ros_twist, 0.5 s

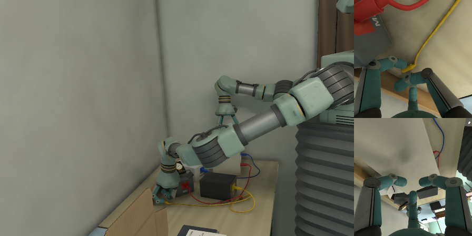R 616 -28 184, -14 20 -97, -89 41 21, 29, tips 0 -23 133, 19 11 133, -19 11 133. L 589 388 11, 16 0 -99, -99 -2 -16, 33, tips 0 -28 102, 19 -12 133, -19 -11 133. Base. Camera -282 1076 625, 73 -65 -24, -68 -73 -8

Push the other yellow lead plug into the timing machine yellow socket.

right_twist: {linear: {x: 0.000, y: 0.000, z: 0.000}, angular: {x: 0.00, y: 0.00, z: 0.00}}
right_gripper: {position: 0.029}
right_thumb: {thumb_x: 0.000, thumb_y: 0.000, thumb_z: 0.000}
right_index: {index_x: 0.000, index_y: 0.000, index_z: 0.000}
right_middle: {middle_x: 0.000, middle_y: 0.000, middle_z: 0.000}
left_twist: {linear: {x: -0.008, y: 0.002, z: 0.000}, angular: {x: 0.00, y: 0.00, z: 0.00}}
left_gripper: {position: 0.033}
left_thumb: {thumb_x: 0.000, thumb_y: 0.000, thumb_z: 0.000}
left_index: {index_x: 0.000, index_y: 0.000, index_z: 0.000}
left_middle: {middle_x: 0.000, middle_y: 0.000, middle_z: 0.000}
cmd_vel: {linear: {x: 0.000, y: 0.000}, angular: {z: 0.000}}
